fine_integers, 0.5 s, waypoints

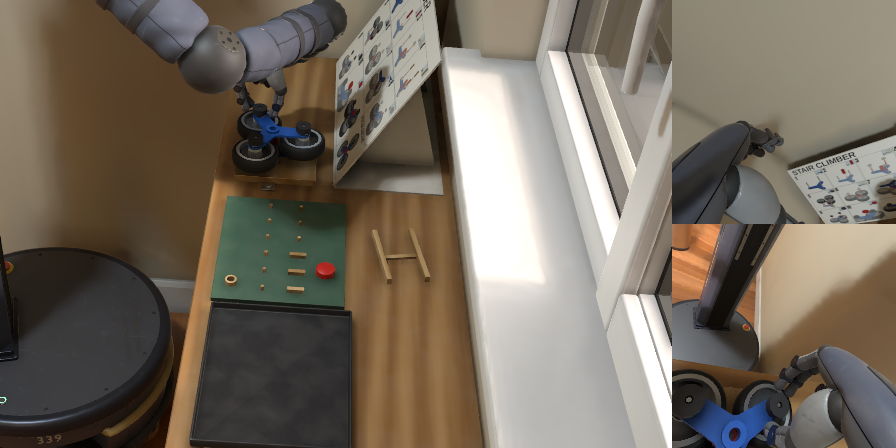R 426 -104 837, 0 0 -100, -76 65 0, 35, tips 15 21 124, 24 72 126, 7 72 126, -10 40 66, -21 39 59. L 611 -22 1312, 0 0 -100, -100 0 0, 96, tips 15 12 123, 21 -106 124, 4 -106 125, -13 -107 122, -28 -104 102. Camera 111 -1605 1815, 24 74 -63, 97 -24 8
42623,-10375,83687,13045,-28541,-12,3519,1462,2141,12438,2351,7163,12575,658,7155,12567,-951,4002,6607,-2107,3885,5925,61122,-2160,131219,22216,-22197,-18,9600,1505,1197,12309,2109,-10566,12423,398,-10620,12530,-1253,-10689,12155,-2814,-10437,10222

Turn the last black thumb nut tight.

42562,-10551,83653,16811,-26468,64,2362,1462,2641,12438,2352,6447,12579,658,6555,12567,-954,4012,6579,-2086,3877,5918,61031,-2292,131259,22218,-22207,-21,9600,1505,1198,12309,2109,-10566,12424,398,-10619,12530,-1253,-10689,12155,-2814,-10437,10222
